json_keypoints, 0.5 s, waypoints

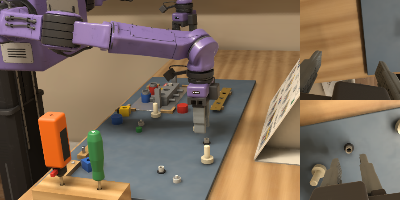R 627 -240 64, 0 0 -100, 0 -100 0, 34. L 430 363 136, 0 0 -100, -34 -94 0, 94. Base. Camera 898 -1375 558, -32 89 -34, 95 32 -7
{"right": {"points": [627.3, -240.1, 184.1, 627.3, -213.1, 64.2, 627.1, -266.7, 64.1]}, "left": {"points": [430.3, 362.9, 256.1, 411.0, 309.4, 136.1, 449.9, 416.5, 136.1]}, "base": [0.0, 0.0, 0.000]}

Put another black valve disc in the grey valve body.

{"right": {"points": [638.7, -240.6, 151.9, 638.8, -213.6, 31.9, 638.5, -267.2, 31.8]}, "left": {"points": [430.6, 363.0, 256.2, 411.2, 309.5, 136.2, 450.1, 416.6, 136.3]}}
